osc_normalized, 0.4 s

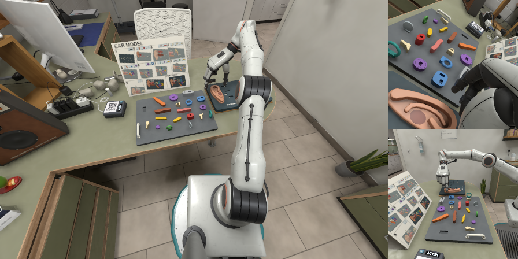R 711 20 83, -5 -2 -100, -25 97 0, 80, tips 21 3 179, 28 133 180, 7 75 150, -14 57 93, -30 55 85. Camera 14 156 602, 56 0 -83, 0 -100 0

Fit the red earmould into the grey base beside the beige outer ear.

[0.000, 0.000, 0.000, 0.000, 0.000, 0.000, -0.46, -0.001, -0.064, -0.019, -0.026, 0.045, -0.016, 0.005, -0.011, -0.113, 0.000, 0.000, 0.000, 0.000, 0.000, 0.000]
